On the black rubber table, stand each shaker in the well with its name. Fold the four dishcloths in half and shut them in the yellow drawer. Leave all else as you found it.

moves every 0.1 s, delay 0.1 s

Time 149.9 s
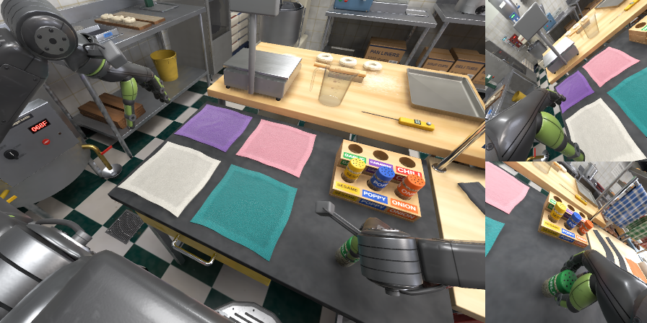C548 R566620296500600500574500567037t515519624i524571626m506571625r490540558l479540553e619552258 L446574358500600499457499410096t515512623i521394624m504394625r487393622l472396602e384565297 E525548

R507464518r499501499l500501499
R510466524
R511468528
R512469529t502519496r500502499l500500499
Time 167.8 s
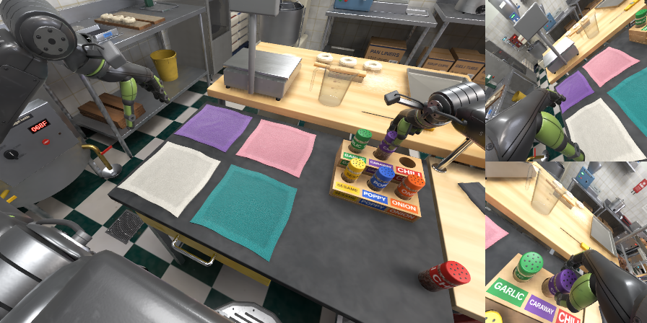C548 R614608370500600500543500590037t515520624i524572625m507572625r490542556l478541551e609554271 L445574358500600499457499410096t515512623i521394624m504394625r487393622l472396602e384566297 E525548

R501505499
R500504498
R500504498
R500504498
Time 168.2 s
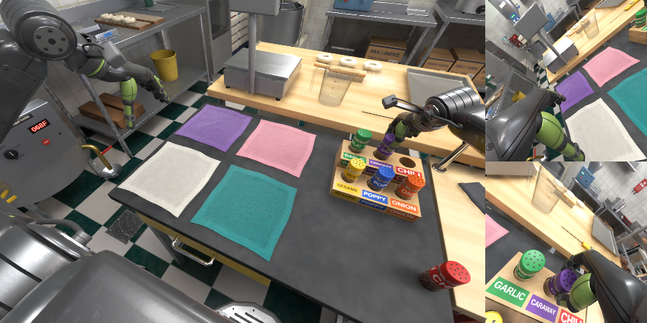C548 R614611370500600500543500590037t515520624i524572625m507572625r490542556l478541551e609555271 L445574358500600499457499410096t515512623i521394624m504394625r487393622l472396602e384566297 E525548

R501504498
R500504499
R501505499
R501499498
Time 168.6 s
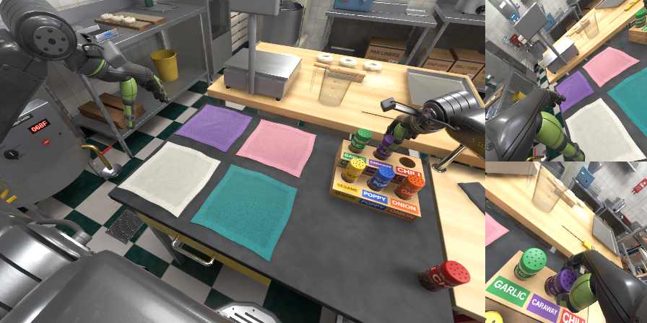C548 R615612371500600500543500590037t515519624i524572625m507571625r490542556l478541551e609556271 L445574358500600499457499410096t515512623i521394624m504394625r487393622l472396602e384566297 E525548

R500498498t503518496i498490498m500493498r500501500
hold
hold
hold
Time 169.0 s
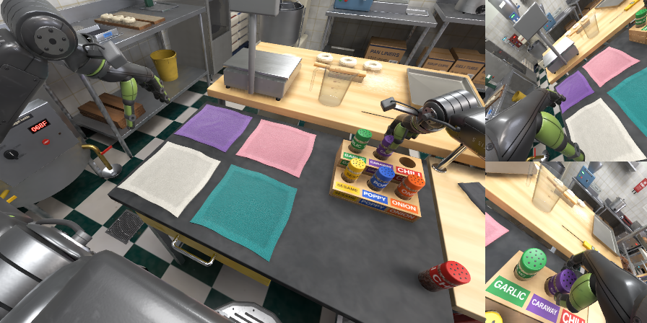C548 R614612370500600500543500590037t517519624i524572625m507571625r490543556l478541551e609556271 L445574358500600499457499410096t515512623i521394624m504394625r487393622l472396602e384566297 E525548

hold
R501499499t501513498i499493499m500495499
Rt500504500i500498500m500498500
Rt500499500i500501500m500501500
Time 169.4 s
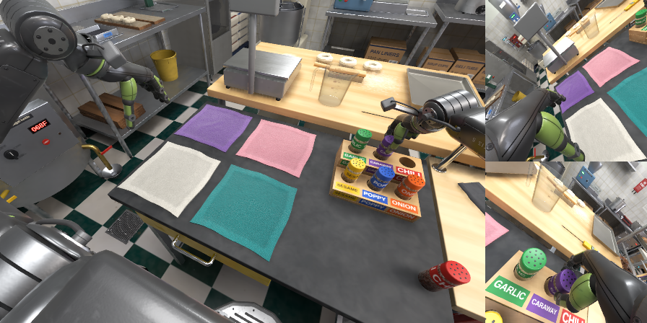C548 R615612370500600500543500590039t517519624i524572626m507572625r490543556l478541551e609556271 L445574358500600499457499410096t515512623i521394624m504394625r487393622l472396602e384566297 E525548

Rt500497500i500503500m500503500
Rt500495500i500506500m500506500
Rt499493500i500508500m500509500r500500503l500499504
R500499498t499496500r500498506l500499503
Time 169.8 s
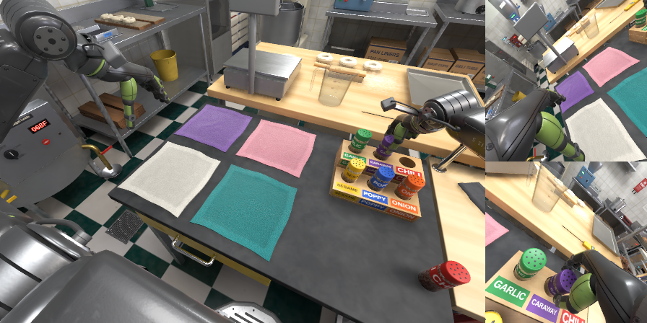C548 R614612370500600500543500590050t516513625i524578626m507578625r490543557l478541552e609556271 L445574358500600499457499410096t515512623i521394624m504394625r487393622l472396602e384566297 E525548

Rt499499500m500503500r500499503l501498506
R500497498r500498505
R500491499r500499505l501499504
R501483499t500498500i500502500m500502500r500498503l500500502
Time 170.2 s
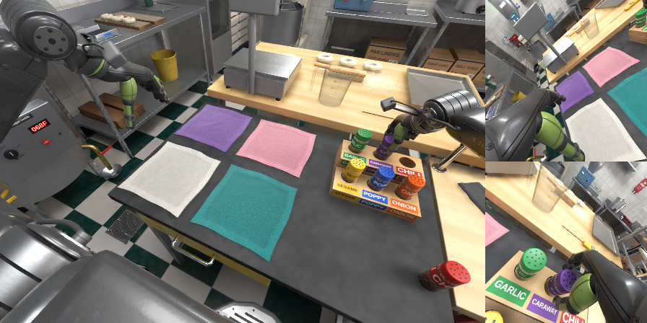C548 R614611370500600500543500590054t515512625i524582626m507581625r490541564l479539558e609555271 L445574358500600499457499410096t515512623i521394624m504394625r487393622l472396602e384566297 E525548

R501477498r500500502
R500476494t500497500i500502500m500503500r500500501l500500501
R500479486
R500486476
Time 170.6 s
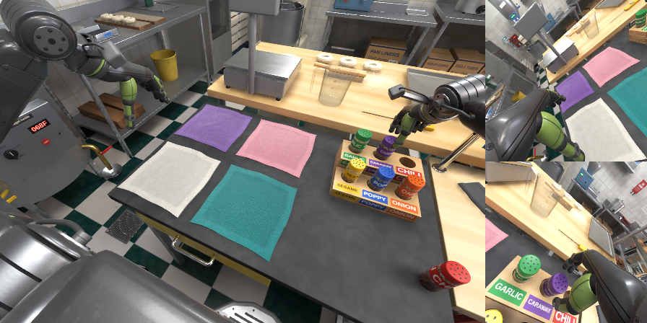C548 R614602368500600500543500590060t515509625i524584626m507584625r490540566l479539560e611550268 L445574358500600499457499410096t515512623i521394624m504394625r487393622l472396602e384566297 E525548

R500494467
R500499462i500501500
R500501460
R500502460
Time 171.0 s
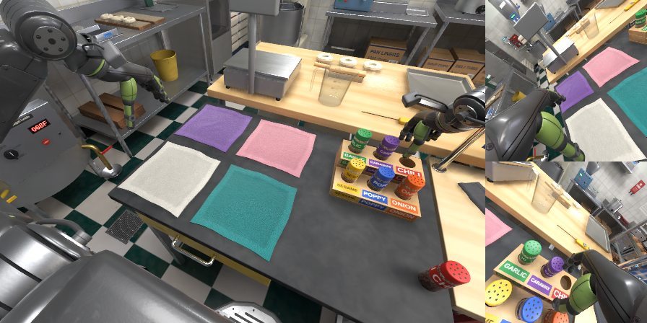C548 R614601351500600500543499590061t515509625i524585626m507584625r490540566l479539560e621549255 L445574358500600499457499410096t515512623i521394624m504394625r487393622l472396602e384566297 E525548

R500502461
R500502461m500501500
R500502461
R500502461
